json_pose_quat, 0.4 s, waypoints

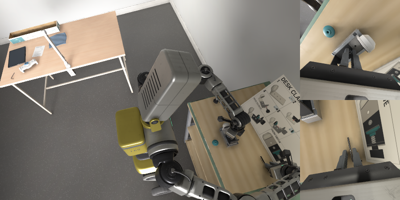R 572 -247 62, -2 42 -91, 100 4 0, 17. L 447 -48 61, 0 0 -100, 81 59 0, 9. Base. Camera 42 -331 1106, 0 52 -86, 97 -20 -11
{"right": {"position": [0.572, -0.247, 0.062], "rotation": [0.156, -0.675, -0.705, -0.151], "gripper": 0.017}, "left": {"position": [0.447, -0.048, 0.061], "rotation": [0.000, -0.455, -0.891, 0.003], "gripper": 0.009}, "base": [0.000, 0.000, 0.000]}

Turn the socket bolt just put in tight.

{"right": {"position": [0.572, -0.246, 0.062], "rotation": [0.156, -0.674, -0.706, -0.150]}, "left": {"position": [0.448, -0.047, 0.062], "rotation": [-0.001, -0.475, -0.880, -0.001], "gripper": 0.024}, "base": [0.000, 0.000, 0.001]}
